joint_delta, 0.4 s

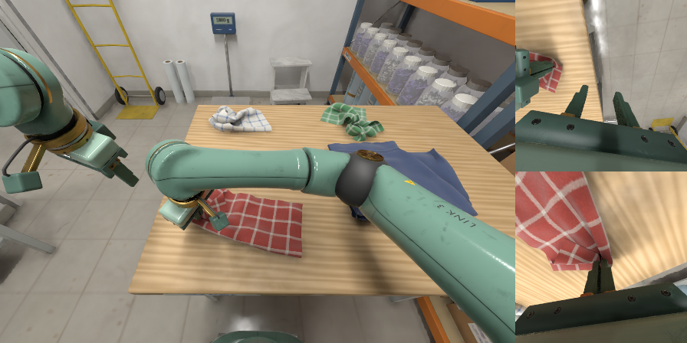R joints 84 -8 -84 92 97 -113 71, 416 147 832, 16 14 -98, -88 46 -8, 3. L joints 137 66 -118 129 122 -94 68, 443 285 941, 17 -1 -99, 34 94 5, 47. Torso joints 222. Base. Head 0 50. Camera 195 1 1251, 64 0 -77, 0 -100 0

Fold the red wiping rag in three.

R498518496563472506511503 L437437544438502548330500 B500500500
